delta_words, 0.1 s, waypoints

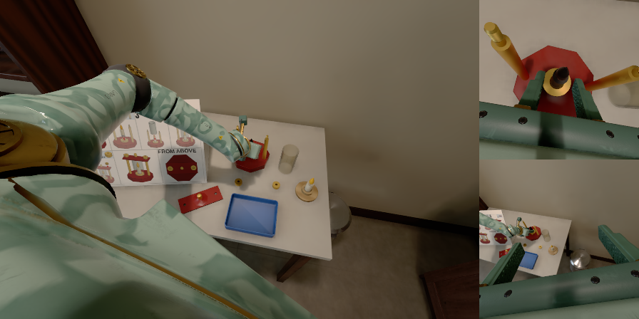R 367 40 81, -11 50 86, 97 -11 20, 110. L 38 614 514, 27 75 60, 91 0 -41, 42. Base. Head 37 53. Camera 1488, 0 80 60, 100 0 0

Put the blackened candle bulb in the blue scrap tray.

R near 1 tipaway 0 L right 5 down 13 away 11 tipaway 1 B500500500
